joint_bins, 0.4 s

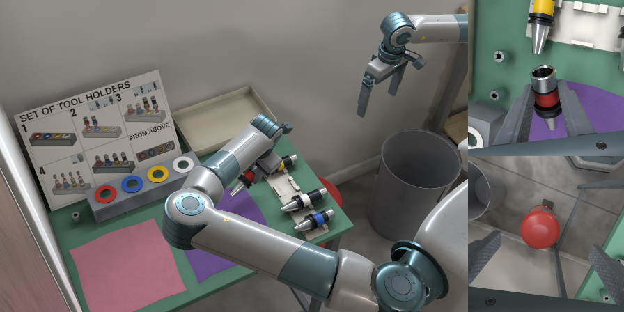R joints 104 54 -88 116 -77 98 -117, 526 -285 208, 0 0 -100, 0 100 0, 128. L joints 99 35 -101 112 -98 73 -6, 618 117 100, 24 -9 -97, -97 -10 -23, 34. Torso joints 673. Base. Camera -103 800 1366, 49 -42 -77, -64 -77 1

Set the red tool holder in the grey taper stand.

128 128 128 128 128 128 128 255 119 174 135 134 108 88 138 47 128 128 128 128
